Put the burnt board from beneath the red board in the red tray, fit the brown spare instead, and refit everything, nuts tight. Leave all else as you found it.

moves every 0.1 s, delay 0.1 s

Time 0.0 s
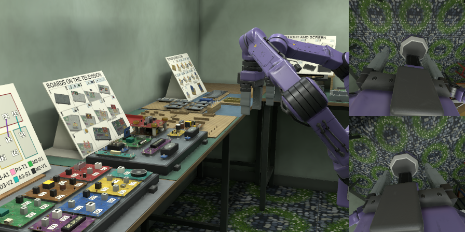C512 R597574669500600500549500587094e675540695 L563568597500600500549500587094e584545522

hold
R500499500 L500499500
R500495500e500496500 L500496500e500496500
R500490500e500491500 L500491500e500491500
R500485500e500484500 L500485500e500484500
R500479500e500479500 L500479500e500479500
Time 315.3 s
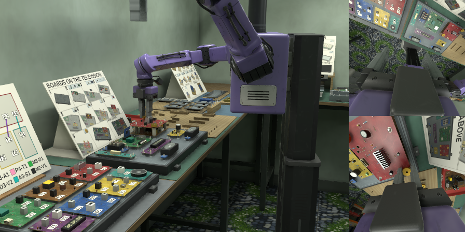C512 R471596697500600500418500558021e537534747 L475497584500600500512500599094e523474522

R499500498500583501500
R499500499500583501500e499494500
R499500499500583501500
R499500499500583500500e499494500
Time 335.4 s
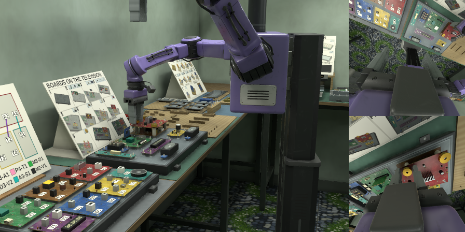C512 R463596674500600500543500591033e519525734 L475498583500600500512500599094e523474522

R500500500500417500500
R500500500500417500500e502515501
R500500500500417500500
R500500500500417500500e502516500
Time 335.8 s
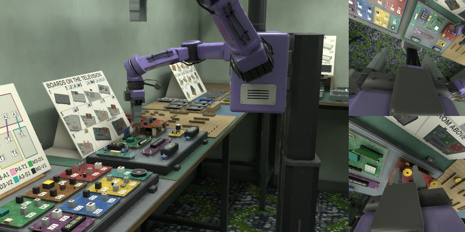C512 R463596674500600500456500590033e520530735 L475498583500600500512500599094e522474522

R500499500500417500500
R500500500500417500500e502517499
R500500500500418500500
R500500500500417500500e502515499
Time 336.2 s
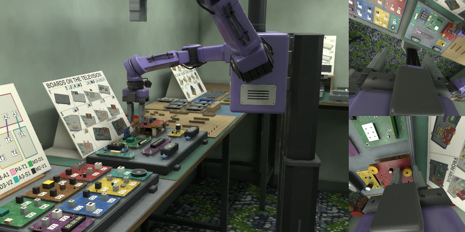C512 R463595674500600500402500521033e520534735 L475497583500600500512500599094e522474522

R500500500500417500500
R500500500500417500500e502513499
R501500500500417500500
R500500500500418500500e503515499
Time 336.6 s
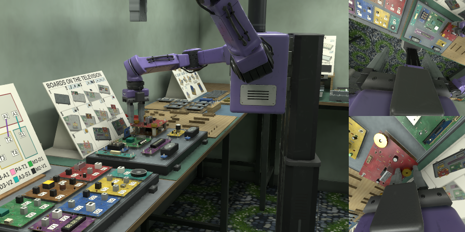C512 R463596674500600500422500437033e521538734 L475498583500600500512500599094e522474522

R500500500500417500500
R500500500500417500500e503516498
R500500500500417500500
R500500500500417500500e503515497
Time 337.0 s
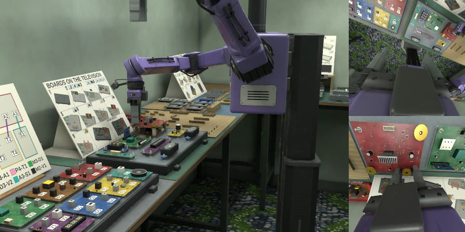C512 R463595674500600500501500400033e522542734 L475498583500600500512500599094e523474522

R500500500500422500500
R500500500499431500500e503513497
R500500500500448500500
R500500500500469500500
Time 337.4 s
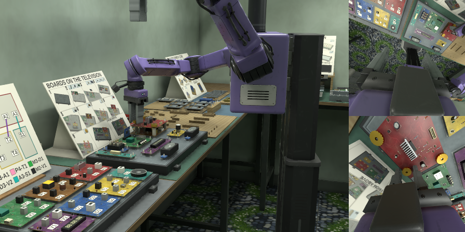C512 R463595674500600500576500435033e522546733 L475498583500600500512500599094e523474522

R500499500500485500467
hold
hold
hold
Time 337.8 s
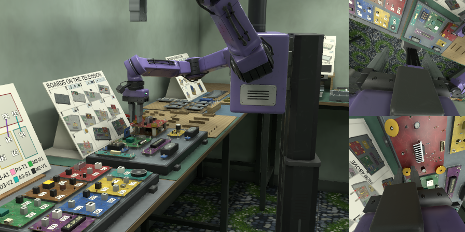C512 R463595674500600500591500458022e522547732 L475498583500600500512500599094e522474522

R501500500500509500500
R501500500500524500500e500498501
R501500500500543500500
R501500500500561500500e499492503
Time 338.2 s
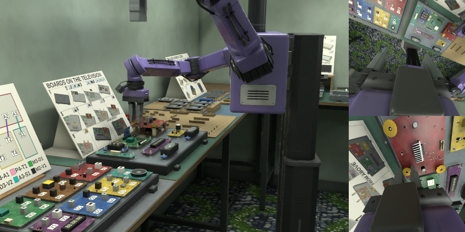C512 R463595674500600500588500452021e522547733 L475498583500600500512500599094e522474522

R501500500500573500500
R501500500500580500500e498488503
R501500500500582500500
R501500499500583500500e498488502
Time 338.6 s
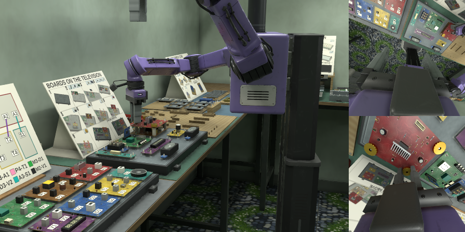C512 R463595674500600500536500407021e522544734 L474498583500600500512500599094e523474522

R501500499500583500500
R501500499500584500500e498489501
R501500499500584500500
R501500499500584500500e498488501
